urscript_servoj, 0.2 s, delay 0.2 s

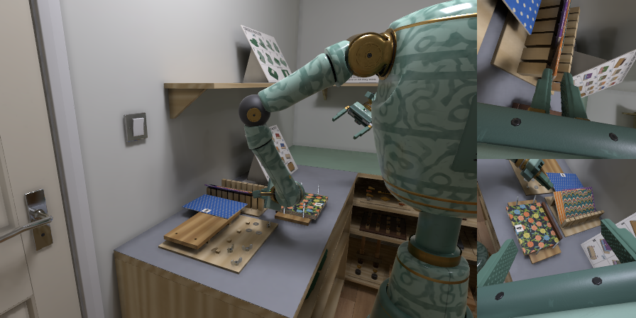R joints 74 -5 -84 37 -70 85 -153, 469 151 330, -39 77 -50, 56 63 54, 110. L joints 7 67 -87 96 -27 -92 67, 264 487 96, 85 40 -35, 44 -16 88, 13. Torso joints 517. Base. Camera -780 484 507, 96 9 -25, 10 -100 0
servoj([1.2873, -0.0950, -1.4587, 0.6495, -1.2258, 1.4753, -2.6620]) # right
rq_move(0) # right
servoj([0.1300, 1.1750, -1.5237, 1.6839, -0.4703, -1.6044, 1.1693]) # left
rq_move(224) # left
set_torso([0.517])
set_base([0.000, 0.000, 0.0000])

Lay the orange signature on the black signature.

servoj([1.2869, -0.0927, -1.4583, 0.6544, -1.2257, 1.4729, -2.6596]) # right
servoj([0.1793, 1.1444, -1.5086, 1.5941, -0.4776, -1.5194, 1.1473]) # left
set_base([0.000, 0.000, -0.0003])
